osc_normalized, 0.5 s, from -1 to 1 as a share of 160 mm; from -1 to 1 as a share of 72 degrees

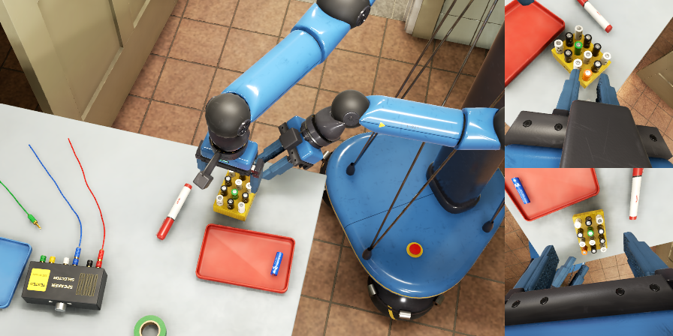R 626 77 1010, 0 0 -100, 75 -66 0, 94. L 537 43 929, 77 -5 -64, -6 -100 1, 28. Camera 826 676 2246, -18 -43 -89, -93 36 1

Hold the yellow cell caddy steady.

[-0.004, 0.000, -0.294, 0.000, 0.000, 0.000, -1.00, 0.000, 0.000, 0.000, 0.000, 0.000, 0.000, 0.40]
